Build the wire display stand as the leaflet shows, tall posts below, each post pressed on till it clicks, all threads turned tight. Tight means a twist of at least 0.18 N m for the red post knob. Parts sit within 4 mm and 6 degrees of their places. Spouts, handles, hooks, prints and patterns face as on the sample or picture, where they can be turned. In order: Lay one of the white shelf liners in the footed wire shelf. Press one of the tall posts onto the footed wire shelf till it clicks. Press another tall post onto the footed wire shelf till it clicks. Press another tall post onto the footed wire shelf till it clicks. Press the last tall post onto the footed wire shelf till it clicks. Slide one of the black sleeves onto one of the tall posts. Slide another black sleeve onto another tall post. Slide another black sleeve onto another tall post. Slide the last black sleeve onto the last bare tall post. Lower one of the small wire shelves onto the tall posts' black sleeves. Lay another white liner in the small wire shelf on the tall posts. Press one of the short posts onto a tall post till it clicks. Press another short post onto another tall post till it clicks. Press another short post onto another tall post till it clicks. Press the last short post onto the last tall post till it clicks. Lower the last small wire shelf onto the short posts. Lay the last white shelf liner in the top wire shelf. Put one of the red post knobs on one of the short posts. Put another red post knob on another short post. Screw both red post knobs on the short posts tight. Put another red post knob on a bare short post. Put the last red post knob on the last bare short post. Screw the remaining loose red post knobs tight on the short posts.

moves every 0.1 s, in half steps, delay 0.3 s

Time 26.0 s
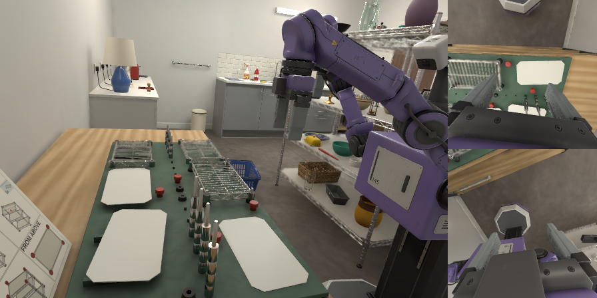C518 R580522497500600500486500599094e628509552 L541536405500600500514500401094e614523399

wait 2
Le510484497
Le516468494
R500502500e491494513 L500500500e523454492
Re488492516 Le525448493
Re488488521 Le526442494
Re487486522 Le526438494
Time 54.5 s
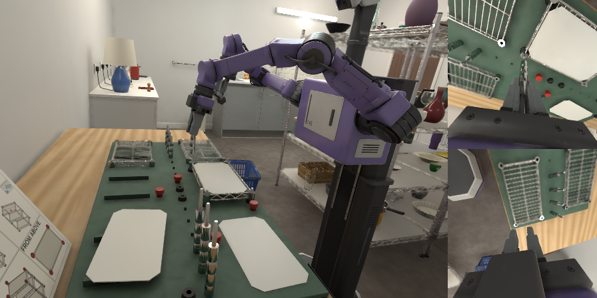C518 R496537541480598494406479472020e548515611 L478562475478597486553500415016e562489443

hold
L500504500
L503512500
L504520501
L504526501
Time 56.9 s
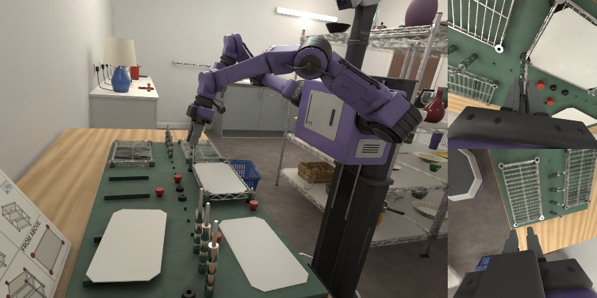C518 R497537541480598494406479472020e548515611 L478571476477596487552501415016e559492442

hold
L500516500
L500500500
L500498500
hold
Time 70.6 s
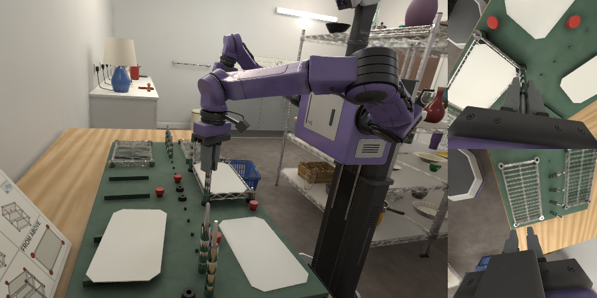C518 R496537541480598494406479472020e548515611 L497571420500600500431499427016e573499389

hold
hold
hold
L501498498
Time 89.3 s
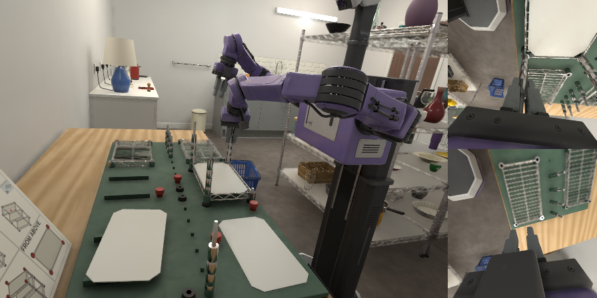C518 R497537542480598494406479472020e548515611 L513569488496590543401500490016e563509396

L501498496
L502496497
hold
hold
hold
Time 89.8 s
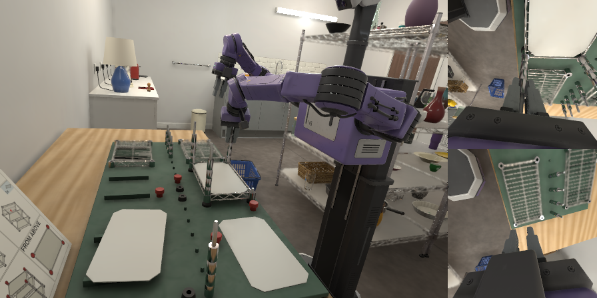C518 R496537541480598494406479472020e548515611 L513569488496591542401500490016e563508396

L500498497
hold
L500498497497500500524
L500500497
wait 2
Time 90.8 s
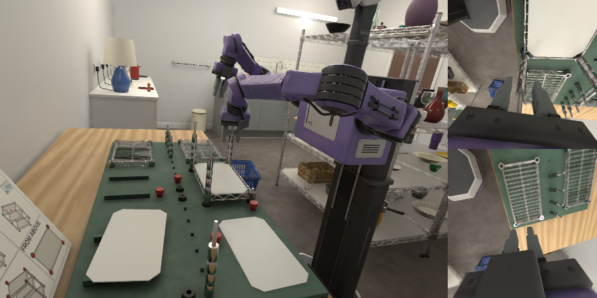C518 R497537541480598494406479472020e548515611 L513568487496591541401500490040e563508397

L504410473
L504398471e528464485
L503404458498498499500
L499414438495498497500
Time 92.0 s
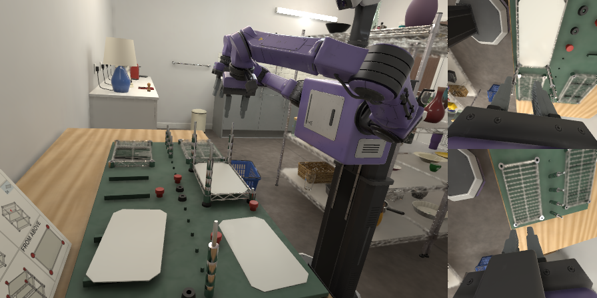C518 R497537541480598494406479472020e548515611 L512540457498595532401502487040e576498387

L488508354475494494500e523502482
L489512353475494494500e522504483
L489512353475494494500e518506485
L487514352475494494500e514508488
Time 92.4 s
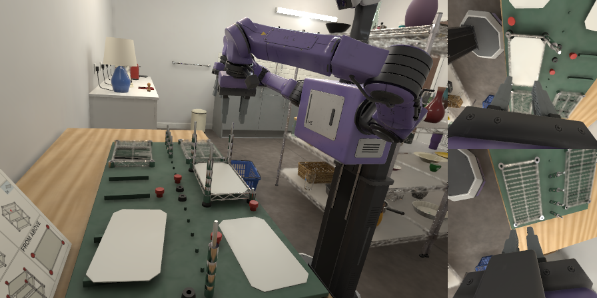C518 R497537541480598494406479472020e548515611 L510540433500598521401503484040e582498382

L486516353475494494500e508512489
L486518353473494496500
L488522354473494496500
L488522354475494497500
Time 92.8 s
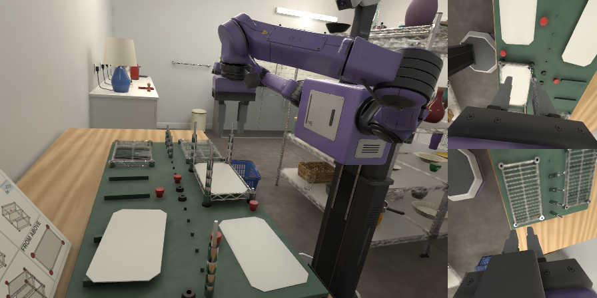C518 R497537541480598494406479472020e548515611 L508541410502600508402504480040e585499379

L488526354475494497500
L488528354476494496500e491526496
L489532355478494497500
L488534357478494497500
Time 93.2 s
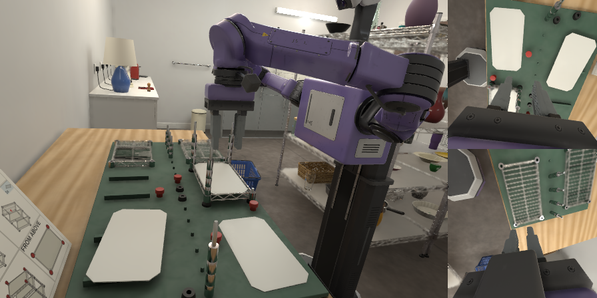C518 R497537541480598494406479472020e548515611 L506544386504600495403503476040e586501378

L490538361480494498500
L490544368481496499500
L493546392484498498500
L494544422488498499500
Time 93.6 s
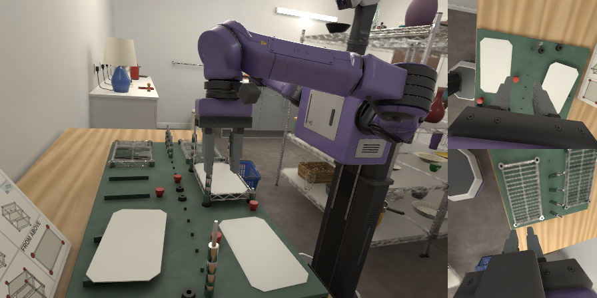C518 R497537541480598494406479472020e548515611 L504549363507598483404502473040e584505377

L496534453
L499522477494500501500
hold
hold
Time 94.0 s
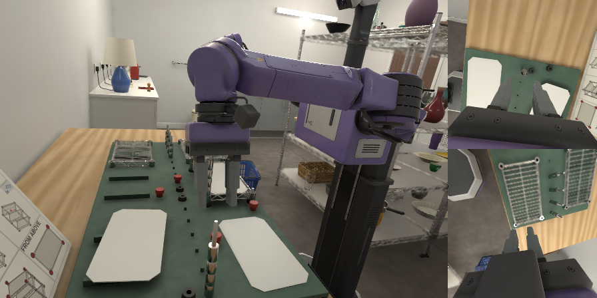C518 R497537541480598494406479472020e548515611 L503556346508597476404501471040e580509378

hold
hold
L500510497
L501522496e502518494
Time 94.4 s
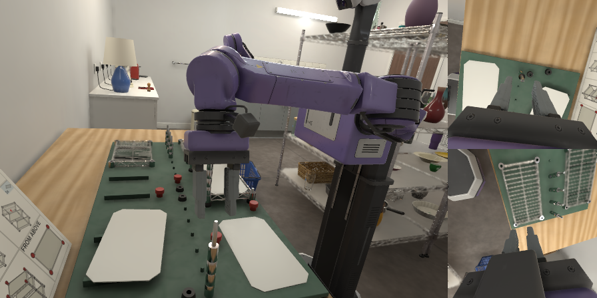C518 R497537541480598494406479472020e548515611 L503558345508596475404500471040e580510378

L503546492
L502564490
L504578488
L504580488
L505570489502500501500
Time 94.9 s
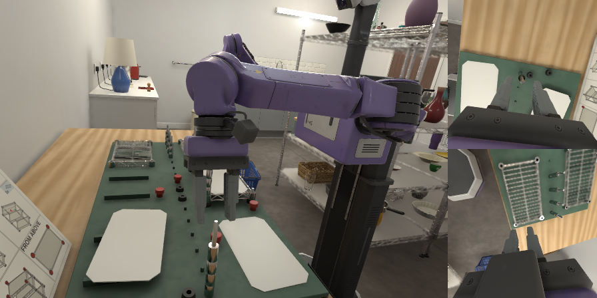C518 R497537541480598494406479472020e548515611 L503561344508596475404500471040e580512377

L504554491
L502540494
L501530496
hold
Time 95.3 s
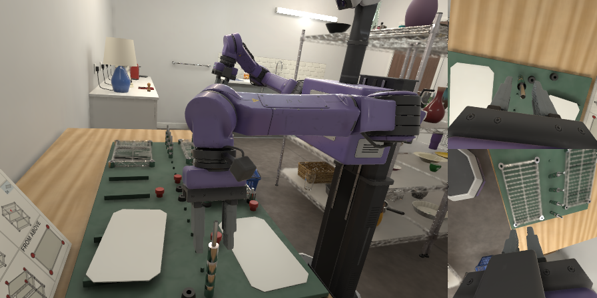C518 R497537541480598494406479472020e548515611 L504573342508596475404500471040e581517376

hold
L500502500
hold
L500500500500500500460
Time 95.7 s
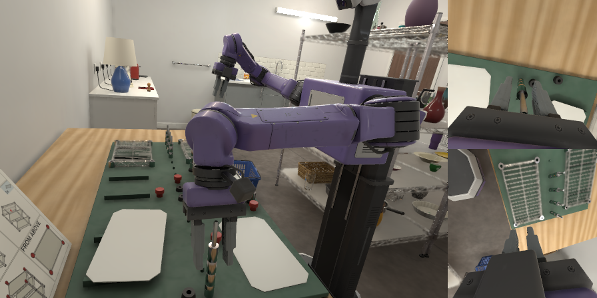C518 R497537541480598494406479472020e548515611 L504579341508597475404500471040e581519375

hold
hold
hold
hold
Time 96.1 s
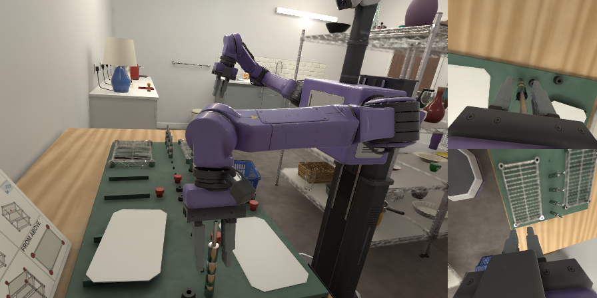C518 R497537541480598494406479472020e548515611 L504580341508597475404500471022e581519375

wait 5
L500486503
L500470503
L504450512
L509438529
L519436560e530472485
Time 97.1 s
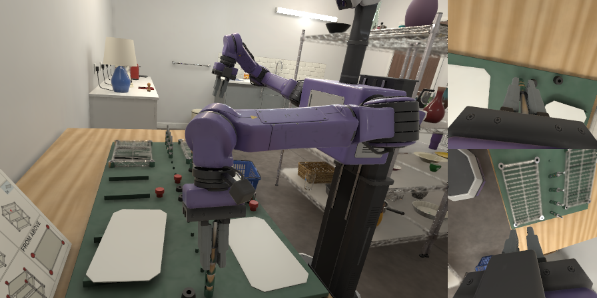C518 R497537541480598494406479472020e548515611 L504579341508597475404500471016e581519375

L527440590
L533450613
L536458626
L538468630
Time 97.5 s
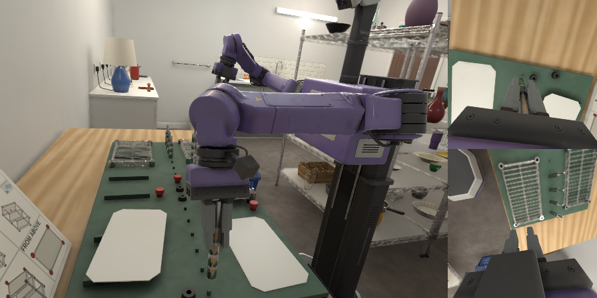C518 R496537541480598494406479472020e548515611 L505571345507597475404500471016e583515374

L540472631e521472498
L540478634e513474502
L540480634
L539484635
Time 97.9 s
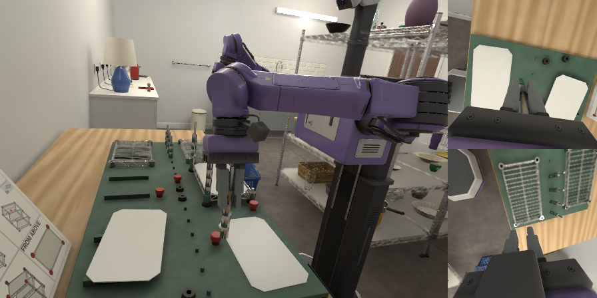C518 R497537541480598494406479472020e548515611 L510563364507597475404499471016e590509372

L539488635
L541490636e485466521
L541494636e479468527
L541496636e473468532
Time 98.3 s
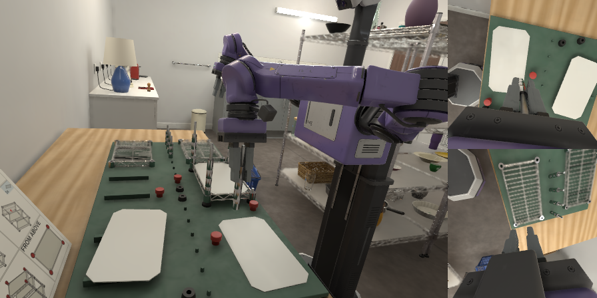C518 R497537541480598494406479472020e548515611 L516560386507597475404499471016e592504373

L539502635e468466539
L537508631e463468542
L536516623e460474543
L528522596
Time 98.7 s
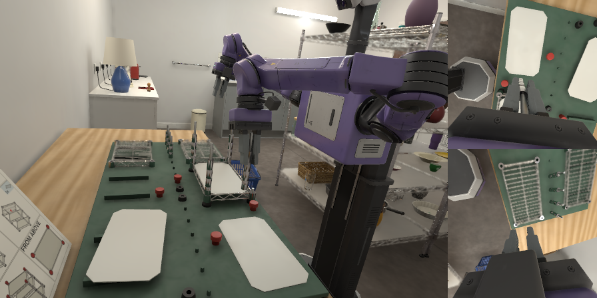C518 R497537541480598494406479472020e548515611 L522558408507596475404500471016e589499377

L519524563
L510518534
hold
hold
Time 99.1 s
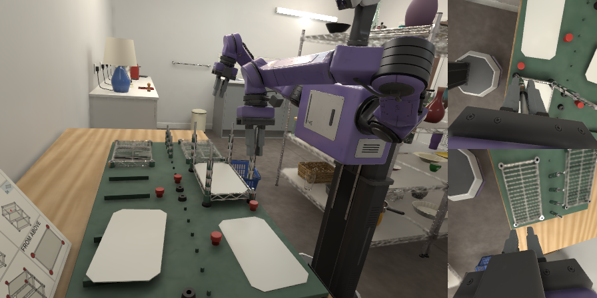C518 R497537541480598494406479472020e548515611 L528560428507596475404500471016e583494383

hold
hold
L500500500
L501502496
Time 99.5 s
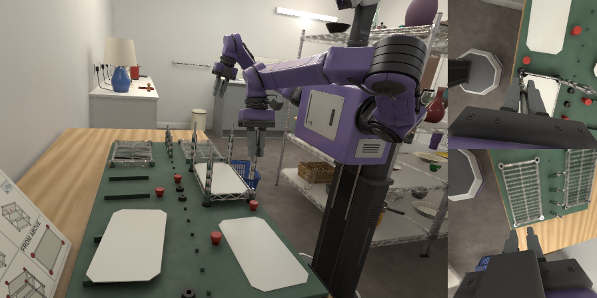C518 R497537541480598494406479472020e548515611 L529562432508597475404500471016e581494385

L502504490
L507508480
L510516473
L510522473
L507524480
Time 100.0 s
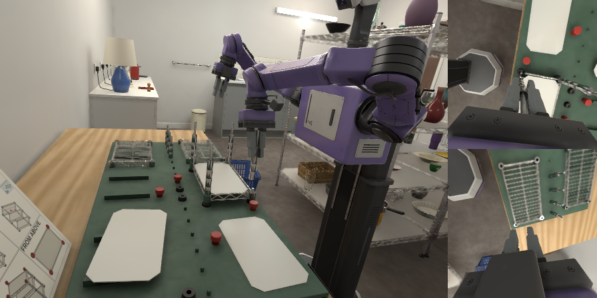C518 R496537541480598494406479472020e548515611 L529563431508597475404500471016e581494384

L504522491
L502518497
L500516500
L500514500
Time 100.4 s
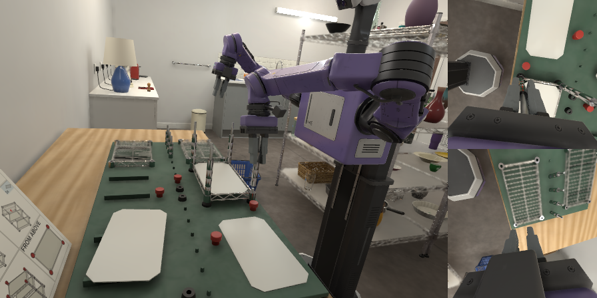C518 R497537541480598494406479472020e548515611 L531566427508597475404500471016e584496382

L500510500
hold
hold
hold
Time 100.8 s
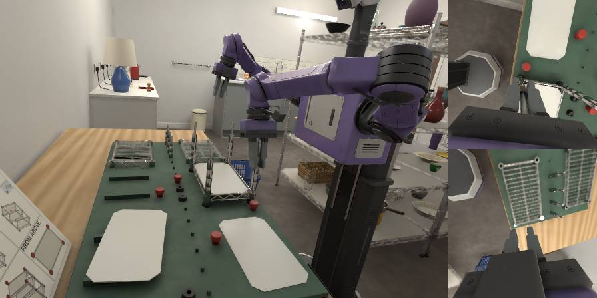C518 R497537541480598494406479472020e548515611 L531569427508597475404500471016e583497381

L500506500
L500514500e496514495
L500520500
L500524500
L500528500
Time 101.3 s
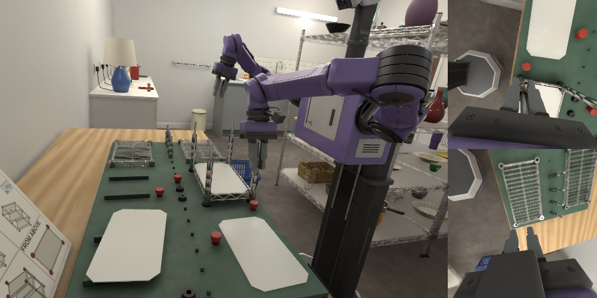C518 R497537541480598494406479472020e548515611 L531570427508597475404500471016e583498381

L501532498
L500532500
hold
hold
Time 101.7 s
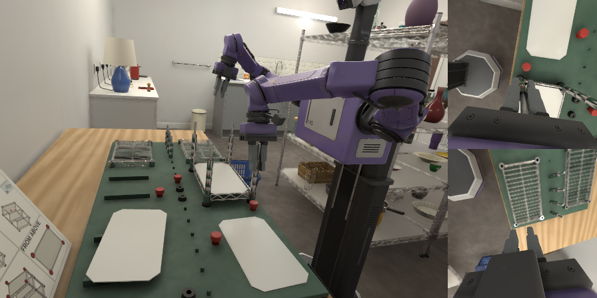C518 R497537541480598494406479472020e548515611 L531571427507597475404499471016e582499381

L501526498
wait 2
L501512498
L501500498
L501498498
hold
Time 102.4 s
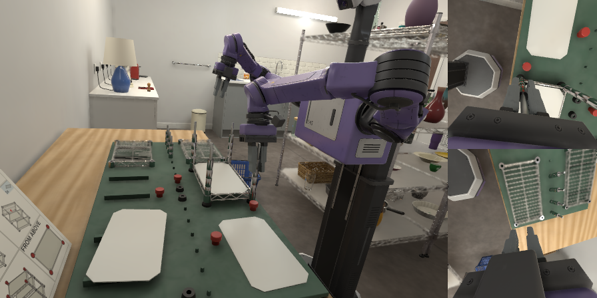C518 R497537542480598494406479472020e548515611 L531572427507597475404499471016e582500381

hold
hold
hold
L500498500500500500524
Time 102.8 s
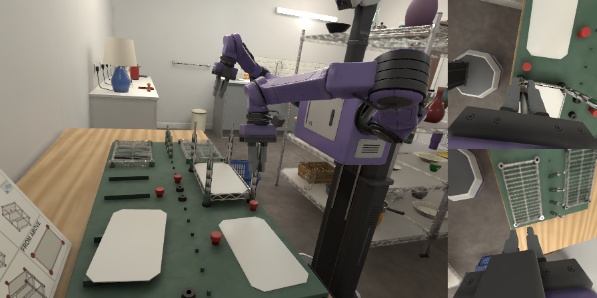C518 R496537541480598494406479472020e548515611 L531572427507597475404500471016e582499381

hold
hold
hold
L500492500
L500480503
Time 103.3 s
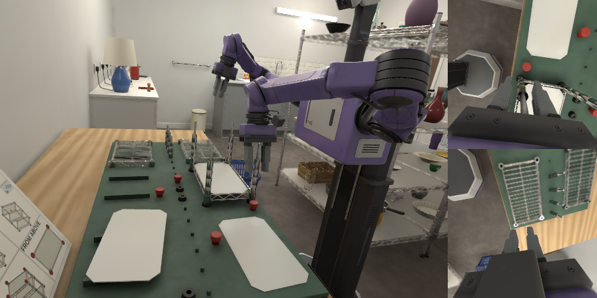C518 R497537541480598494406479472020e548515611 L531572427507597475404500471040e582499381

L498458506
L496432512500500500503e508470513
L496408517e508460520
L495396518e513452524
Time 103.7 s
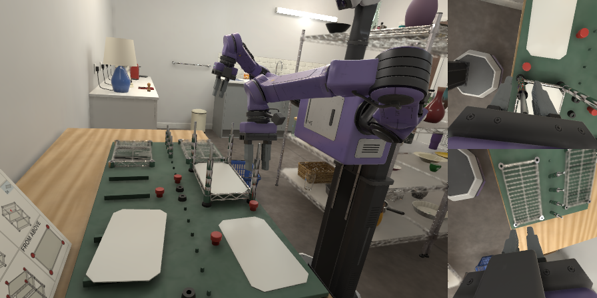C518 R496537541480598494406479472020e548515611 L531570427507597475404500471040e583499381

L489398519e509452529
L476410520502500501500e500460532
L455438519504500501500
L427474520508500503500
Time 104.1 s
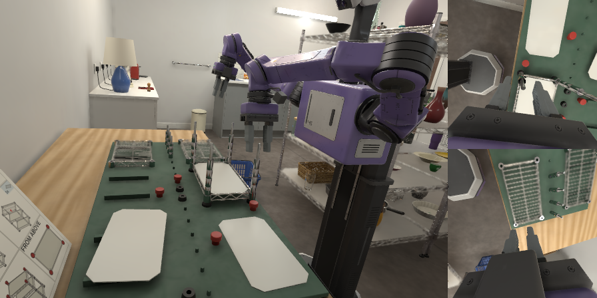C518 R496537541480598494406479472020e548515611 L530555430507597476404500471043e584493383

L404512518510502502500
L391544516512502504500e430546529
L388568514514502505500e427562527
L389582512515500506500e431572525
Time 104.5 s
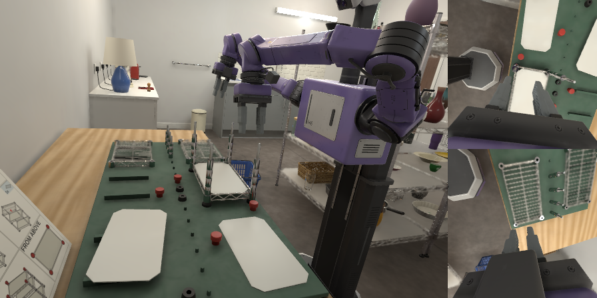C518 R497537541480598494406479472020e548515611 L522546433507597478404500471043e582488389

L393590510515500506500e437576527
L397594508515500506500e442578530
L399596507515502506500e446578535
L402600507514502508500e451578539
